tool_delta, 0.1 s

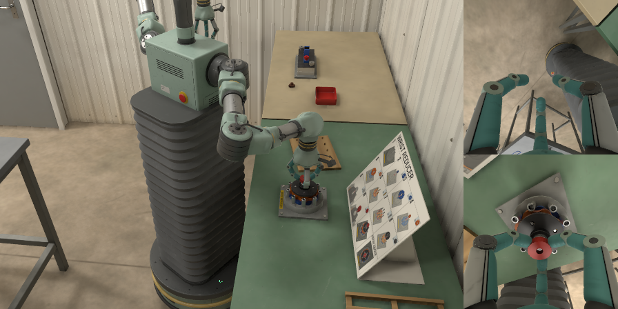R 218 1003 1210, 0 100 0, -90 0 -44, 30, tips 0 -24 132, 19 10 132, -19 14 132. L -144 768 1979, 0 100 0, 87 0 -50, 45, tips 0 31 147, 27 -15 147, -27 -15 147. Base. Camera 1965, -2 59 81, 100 4 0

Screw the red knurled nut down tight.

R499500499500500500485t500504498i491496496m505492496 L501500500500500500499t500500500i500500500m500501500 B500500500
